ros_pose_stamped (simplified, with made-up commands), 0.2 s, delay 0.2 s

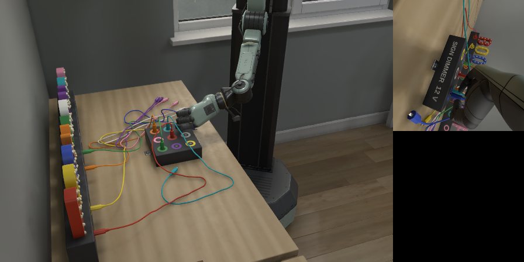R 492 -215 75, -19 -89 -42, 98 -21 0, 11, tips 22 35 129, 23 78 131, 8 52 89, -14 48 80. Base. Camera 1710 186 840, -82 -22 -53, -26 97 -1
pose: {position: {x: 0.4923, y: -0.2152, z: 0.0746}, orientation: {x: 0.656, y: 0.529, z: -0.418, w: 0.339}}
gripper: {position: 0.0106}
thumb: {thumb_x: 0.0220, thumb_y: 0.0354, thumb_z: 0.1288}
index: {index_x: 0.0232, index_y: 0.0778, index_z: 0.1309}
middle: {middle_x: 0.0080, middle_y: 0.0523, middle_z: 0.0891}
ring: {ring_x: -0.0137, ring_y: 0.0485, ring_z: 0.0797}
base: {forward: 0.0000, left: 0.0000, turn_left: 0.000}

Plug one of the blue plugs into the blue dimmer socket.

pose: {position: {x: 0.4918, y: -0.2161, z: 0.0743}, orientation: {x: 0.656, y: 0.529, z: -0.418, w: 0.339}}
gripper: {position: 0.0045}
thumb: {thumb_x: 0.0220, thumb_y: 0.0394, thumb_z: 0.1288}
index: {index_x: 0.0242, index_y: 0.0718, index_z: 0.1309}
middle: {middle_x: 0.0080, middle_y: 0.0528, middle_z: 0.0887}
ring: {ring_x: -0.0137, ring_y: 0.0488, ring_z: 0.0796}
